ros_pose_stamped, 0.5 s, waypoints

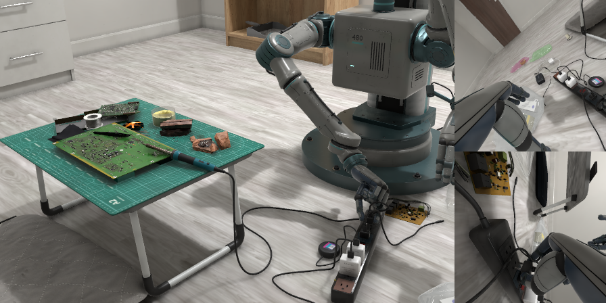R 476 214 72, 69 20 -70, -25 97 3, 3, tips 14 31 123, 15 65 123, 7 33 70, -8 28 63, -17 31 56. L 454 382 256, 0 0 -100, -98 -20 0, 93, tips 15 10 122, 21 -103 119, 4 -105 123, -13 -106 119, -28 -102 98. Camera 1581 749 821, -66 -62 -42, -67 74 -5
right_pose: {position: {x: 0.4761, y: 0.2136, z: 0.0716}, orientation: {x: -0.108, y: 0.915, z: 0.064, w: 0.384}}
right_gripper: {position: 0.0030}
right_thumb: {thumb_x: 0.0140, thumb_y: 0.0311, thumb_z: 0.1225}
right_index: {index_x: 0.0153, index_y: 0.0653, index_z: 0.1226}
right_middle: {middle_x: 0.0070, middle_y: 0.0329, middle_z: 0.0702}
right_ring: {ring_x: -0.0077, ring_y: 0.0285, ring_z: 0.0631}
right_little: {little_x: -0.0170, little_y: 0.0307, little_z: 0.0558}
left_pose: {position: {x: 0.4539, y: 0.3817, z: 0.2565}, orientation: {x: 0.774, y: -0.634, z: 0.000, w: 0.000}}
left_gripper: {position: 0.0931}
left_thumb: {thumb_x: 0.0150, thumb_y: 0.0097, thumb_z: 0.1220}
left_index: {index_x: 0.0213, index_y: -0.1034, index_z: 0.1191}
left_middle: {middle_x: 0.0040, middle_y: -0.1049, middle_z: 0.1229}
left_ring: {ring_x: -0.0126, ring_y: -0.1056, ring_z: 0.1194}
left_little: {little_x: -0.0283, little_y: -0.1015, little_z: 0.0984}

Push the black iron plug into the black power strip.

right_pose: {position: {x: 0.4754, y: 0.2121, z: 0.0665}, orientation: {x: -0.108, y: 0.915, z: 0.064, w: 0.384}}
right_gripper: {position: 0.0000}
right_thumb: {thumb_x: 0.0164, thumb_y: 0.0514, thumb_z: 0.1148}
right_index: {index_x: 0.0182, index_y: 0.0465, index_z: 0.1176}
right_middle: {middle_x: 0.0070, middle_y: 0.0329, middle_z: 0.0701}
right_ring: {ring_x: -0.0081, ring_y: 0.0288, ring_z: 0.0627}
right_little: {little_x: -0.0161, little_y: 0.0307, little_z: 0.0567}
